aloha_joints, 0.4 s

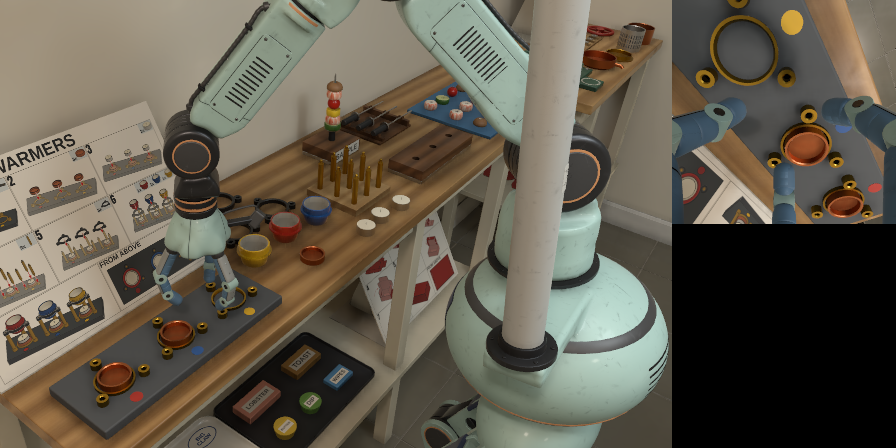R joints -40 34 103 -7 38 -73, 364 328 76, -1 1 -100, -49 87 1, 62, tips 0 -39 147, 34 20 146, -34 19 147. Torso joints 284. Base. Camera -229 873 737, 45 -70 -55, -81 -58 6
[-0.706, 0.587, 1.797, -0.119, 0.666, -1.282, 0.44, 0.000, -0.039, 0.147, 0.034, 0.020, 0.146, -0.034, 0.019, 0.147, 0.284, 0.000, 0.000, 0.000]

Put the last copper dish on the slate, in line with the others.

[-0.550, 0.452, 2.023, -0.112, 0.569, -1.437, 0.44, 0.000, -0.039, 0.147, 0.034, 0.020, 0.146, -0.033, 0.019, 0.147, 0.284, 0.000, 0.000, 0.000]
